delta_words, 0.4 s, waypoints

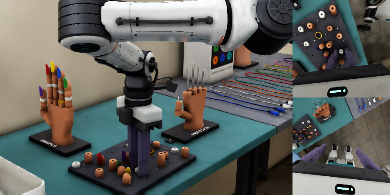R 342 204 1144, 0 100 0, 98 0 19, 128. L -17 525 1017, 0 100 0, 54 0 -84, 30. Camera 553, 0 32 95, 100 0 0

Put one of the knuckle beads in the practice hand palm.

R right 0 L right 0 tipaway 0 close 30
